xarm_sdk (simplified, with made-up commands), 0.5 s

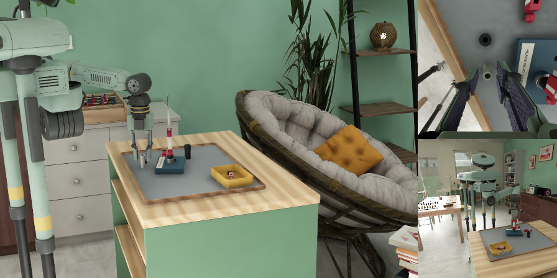R 521 78 54, 0 0 -100, 83 -56 0, 30. Base. Camera -270 -1560 615, 52 81 -27, 83 -55 -2
arm.set_servo_cartesian([520.7, 77.7, 54.3, -179.8, -0.1, 55.8])
arm.set_gripper_position(213)
base.move(0.0, 0.0, 0.0)

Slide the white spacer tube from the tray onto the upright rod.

arm.set_servo_cartesian([520.7, 77.7, 51.3, -179.8, -0.1, 55.8])
arm.set_gripper_position(72)
base.move(-0.1, 0.2, 0.0)
